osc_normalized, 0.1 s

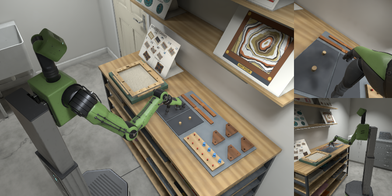R 603 -300 88, 0 0 -100, 91 -42 0, 96, tips 15 -12 123, 24 105 124, 6 106 125, -10 40 66. Base. Camera -316 -947 1294, 52 50 -70, 65 -76 -6

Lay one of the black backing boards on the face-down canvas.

[0.000, 0.000, 0.000, 0.000, 0.000, 0.000, -1.00, 0.000, 0.000, 0.000, 0.000, 0.000, 0.000, 0.000, 0.000, 0.000, 0.000, 0.000, 0.000, 0.022, 0.000, 0.015]
